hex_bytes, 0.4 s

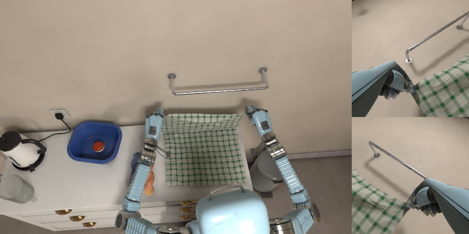R 338 1114 697, -23 71 66, -23 -70 67, 0, tips 19 83 125, 19 94 128, 6 69 79, -10 65 58, -22 62 51. L -93 1113 683, 14 71 69, -13 71 -70, 0, tips 17 -79 126, 18 -94 128, 7 -71 80, -9 -65 57, -22 -62 51. Camera 2232, -2 86 52, 100 2 0

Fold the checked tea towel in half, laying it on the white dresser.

89C54179B8A983F793FE8800800800800800800800800800800800800800800800890AC079175384D85CFFF800800800800800800800800800800800800800800800
